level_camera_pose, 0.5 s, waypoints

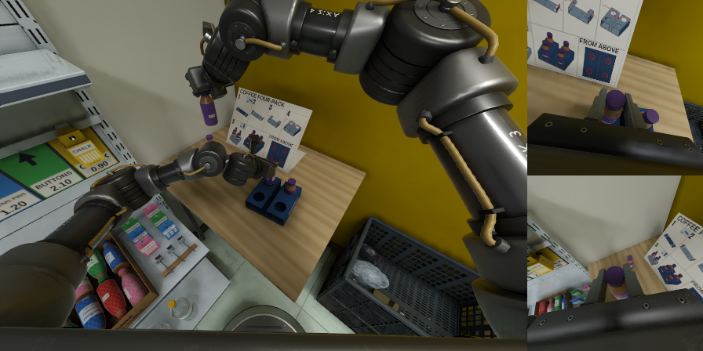R -174 204 529, -52 57 64, 78 1 63, 29. L 27 455 492, 47 54 70, 83 0 -55, 29. Base. Head 1 47. Camera 618, 0 73 68, 100 0 0
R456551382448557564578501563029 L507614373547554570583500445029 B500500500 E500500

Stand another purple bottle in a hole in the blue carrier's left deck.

R456551382448557564578500563000 L507627373547553570583500444000
